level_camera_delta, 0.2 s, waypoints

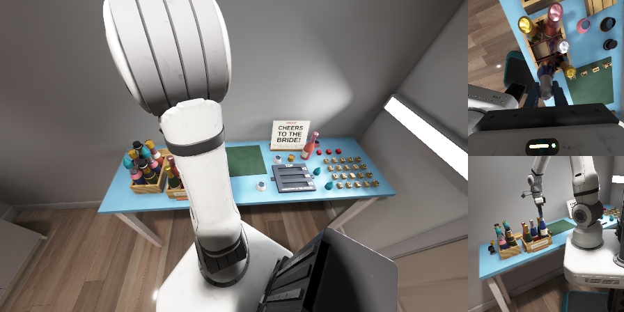R -163 531 443, 0 100 0, 18 0 98, 26. Base. Head -57 49. Camera 765, 0 75 66, 100 0 0

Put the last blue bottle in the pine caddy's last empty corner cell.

R501520500500499500475 B500500500 E501500
